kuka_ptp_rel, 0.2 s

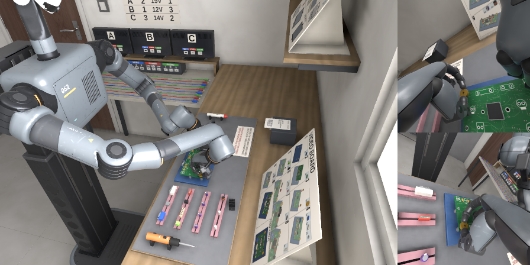R joints 64 15 -68 58 103 -84 -97, 513 43 842, 0 -1 -100, -82 57 0, 3, tips 15 32 107, 25 58 108, 6 44 68, -13 40 60. L joints 11 40 -45 112 -1 -79 76, 516 188 843, 1 1 -100, -94 -35 -1, 5, tips 17 -30 107, 25 -60 109, 6 -43 68, -13 -40 60. Torso joints 713. Base. Camera 752 -690 1653, -24 75 -61, 96 26 -6

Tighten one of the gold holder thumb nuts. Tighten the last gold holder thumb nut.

R: PTP_REL {A1 -3.33, A2 5.49, A3 1.05, A4 8.78, A5 -1.84, A6 8.21, A7 13.53}
R: GRIP(0.0)
R: SET_thumb({thumb_x -0.8, thumb_y -3.1, thumb_z 1.0})
R: SET_index({index_x -0.1, index_y 3.5, index_z 2.7})
R: SET_middle({middle_x 0.0, middle_y 0.0, middle_z -1.9})
R: SET_ring({ring_x 0.0, ring_y 0.5, ring_z -1.0})
L: PTP_REL {A1 0.00, A2 5.42, A3 -0.04, A4 1.62, A5 5.96, A6 9.58, A7 -10.08}
L: GRIP(0.0)
L: SET_middle({middle_x 0.0, middle_y 0.0, middle_z -2.3})
L: SET_ring({ring_x 0.0, ring_y -1.0, ring_z -1.9})
